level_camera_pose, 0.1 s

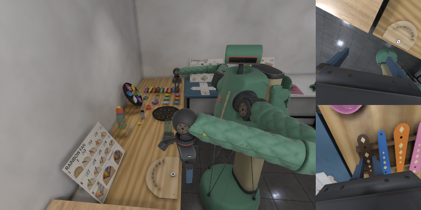R 170 896 2060, 0 100 0, -99 0 14, 24. L 66 551 509, 0 100 0, -9 0 100, 110. Base. Camera 934, -3 47 88, 100 7 0
R542724765500600500401500514024 L517638377500600500491500600110 B500500500

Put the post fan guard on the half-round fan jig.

R543720765500600500401500514020
